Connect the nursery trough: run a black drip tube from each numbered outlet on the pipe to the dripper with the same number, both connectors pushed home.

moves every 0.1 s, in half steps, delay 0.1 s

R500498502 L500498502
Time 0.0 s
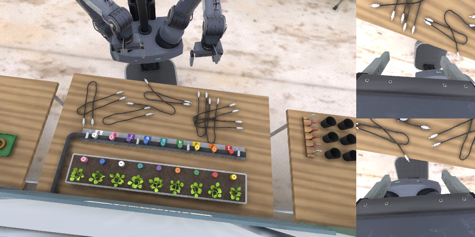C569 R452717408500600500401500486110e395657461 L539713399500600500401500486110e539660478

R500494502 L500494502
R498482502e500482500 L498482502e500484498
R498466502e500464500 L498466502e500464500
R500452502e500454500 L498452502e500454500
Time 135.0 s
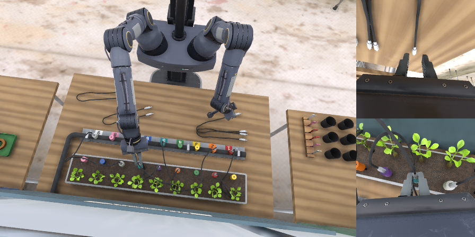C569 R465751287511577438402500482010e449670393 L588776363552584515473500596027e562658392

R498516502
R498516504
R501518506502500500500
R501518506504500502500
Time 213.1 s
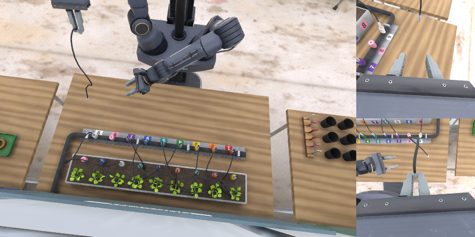C569 R416660394498593463400499503010e461632475 L446739376422562489485500599043e553656394

hold
hold
hold
hold
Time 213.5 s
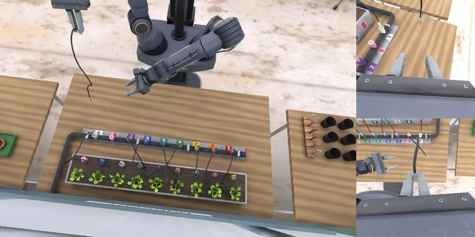C569 R416660394498593463400499503010e461632475 L446739376422562489485500599043e553656394

hold
hold
hold
hold
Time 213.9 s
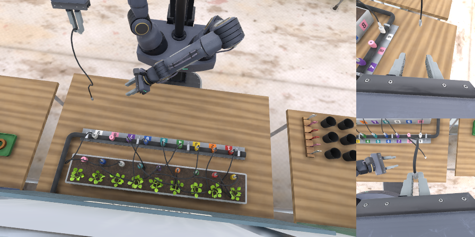C569 R416660394498593463400499503010e461632475 L446739376422562489485500599043e553656394

hold
hold
hold
hold
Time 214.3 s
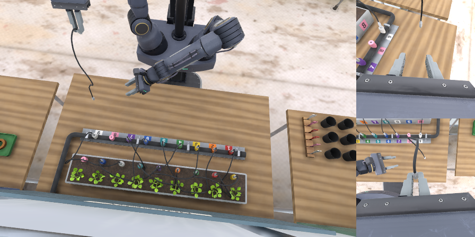C569 R416660394498593463400499503010e461632475 L446739376422562489485500599043e553656394

hold
hold
hold
hold
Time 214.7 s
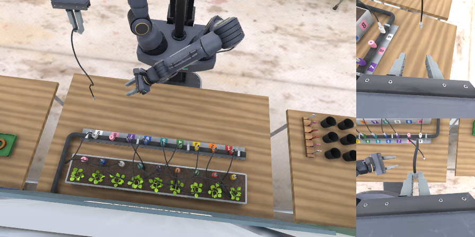C569 R416660394498593463400499503010e461632475 L446739376422562489485500599043e553656394

hold
hold
hold
hold
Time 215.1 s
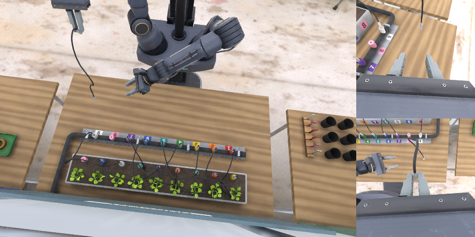C569 R416660394498593463400499503010e461632475 L446739376422562489485500599043e553656394

hold
hold
hold
hold
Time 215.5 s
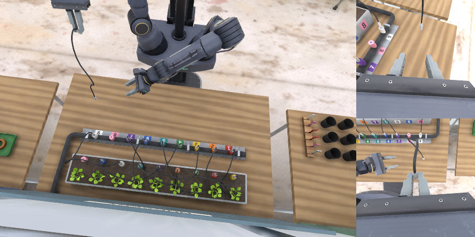C569 R416660394498593463400499503010e461632475 L446739376422562489485500599043e553656394

hold
hold
hold
hold
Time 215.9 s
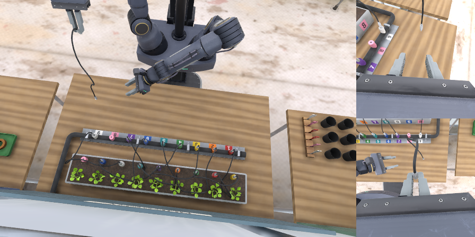C569 R416660394498593463400499503010e461632475 L446739376422562489485500599043e553656394

hold
hold
hold
L482512504498498500500
L459526507498498502500
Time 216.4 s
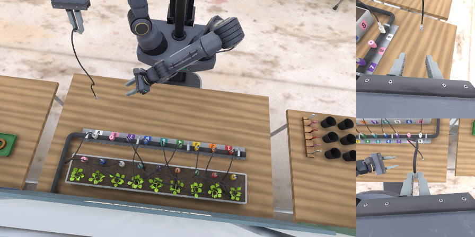C569 R416660394498593463400499503010e461632475 L446739376422562489485500599043e553656394

L432540508498494504500
L420548507499490506500
L410552509497490508500
L408548505497488508500
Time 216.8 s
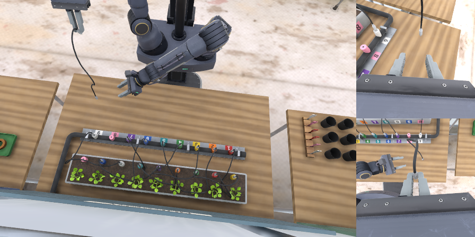C569 R415660394498593463400499503010e461632475 L432747378421560485481500598043e537660394

L407544499497486508500
L409538495497488510500
L420528491497492506500
L434518490498496504479
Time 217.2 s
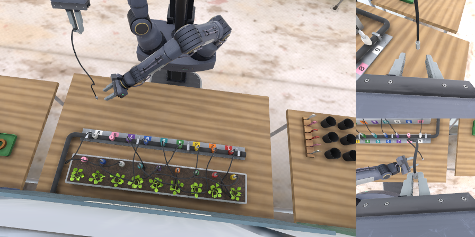C569 R415660395498593463400499503010e461632475 L412757377419554477473500596043e515671397

R504498502498500500500 L455508493500498502500
L473504493
L488498497
R502498504
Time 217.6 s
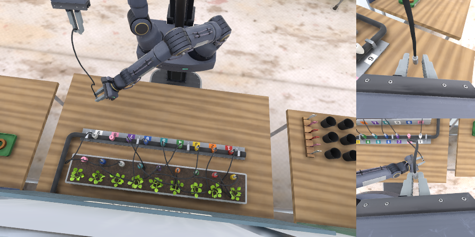C569 R415660394498593462400500503010e461632476 L401760375419553475471500596022e506677400

hold
L502498502500500500478
hold
hold
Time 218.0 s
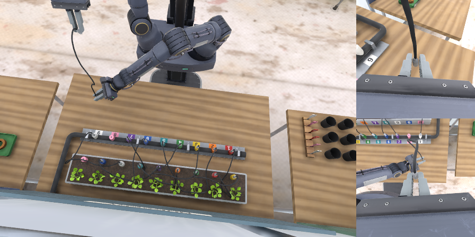C569 R415660395498593462400499503010e461632476 L400760375419553475471500596012e506677401

hold
hold
hold
R498512484498500500500 L513496476500494500500
R492528465494500501500 L526494447502486498500
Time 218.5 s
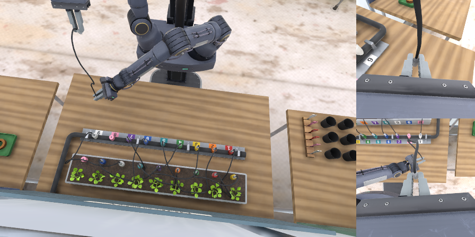C569 R415660394498592462400499503010e461632476 L400760375419553475470500596011e506678401

R485546445488500499500 L538490417503476496500
R484554433482500500500 L547488404505468493500
R484556429480500500500 L550486397503464492500
R481558428478500501500 L552486395503462494500
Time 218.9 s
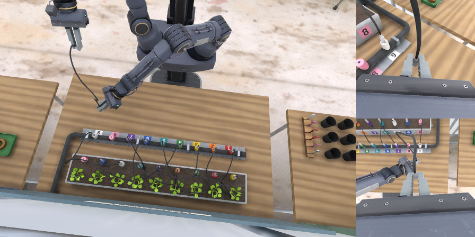C569 R412671381499589454400500503010e456632474 L409759356427557462453499588011e506675402

R481560426478500501500 L552490395503458494500
R483560425480500500500 L552498393502456496500
R484550435484502502500 L542506410500460498500
R487542445488500501500 L534518428500466498500
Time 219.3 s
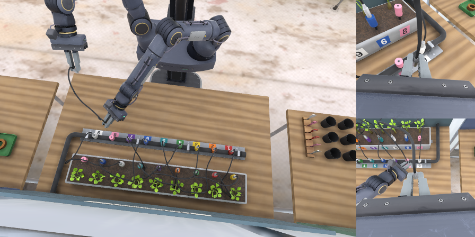C569 R407684365499581442400501503010e444633471 L419758333444561444429499570011e498676411

R491530461492500501500 L523524453500478498500
R495518476 L510526479498490498500
R501508488 L507518493
L504506500
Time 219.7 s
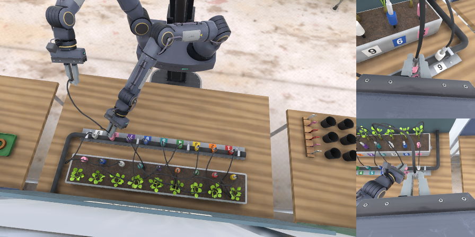C569 R405690357498579438400500503010e433635467 L423763324453561436420500560011e490686416

hold
hold
hold
hold
L500508500
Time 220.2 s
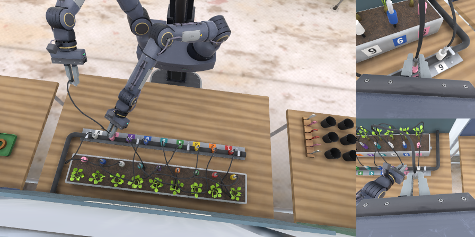C569 R405691357498579438400500503010e432636467 L423764324453561436420500560011e490686415

L498518500
L500520500
L502516502
L504516503
